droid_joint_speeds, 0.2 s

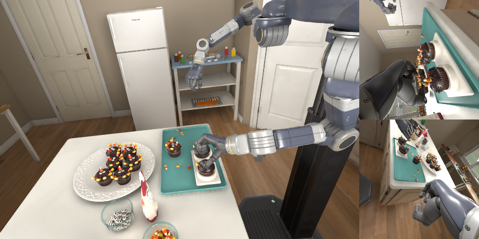R joints 89 100 -114 100 -45 45 110, 390 -349 148, 0 0 -100, 58 82 0, 9, tips 18 30 107, 18 64 108, 6 43 74, -10 41 66, -22 39 60. L joints 41 -19 -29 115 44 -56 -122, 453 126 87, 80 11 -59, -22 97 -11, 22, tips 17 -21 108, 17 -73 109, 7 -44 74, -10 -40 66, -22 -39 59. Torso joints 720. Base. Camera 495 651 575, 1 -86 -52, -99 5 -10

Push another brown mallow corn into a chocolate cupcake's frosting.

[-0.01, 0.00, 0.00, -0.01, 0.00, 0.00, 0.00, 0.91, 0.000, 0.000, 0.000, 0.000, 0.000, 0.000, 0.000, 0.000, 0.000, 0.000, 0.000, 0.000, 0.000, 0.000, 0.000, 0.01, 0.18, -1.02, 0.27, -1.59, 0.09, 1.99, 0.54, -0.004, 0.050, 0.067, 0.000, -0.023, 0.057, 0.000, 0.000, 0.000, 0.000, 0.000, 0.000, 0.000, 0.000, 0.000, 0.000, 0.000, 0.000, 0.00]
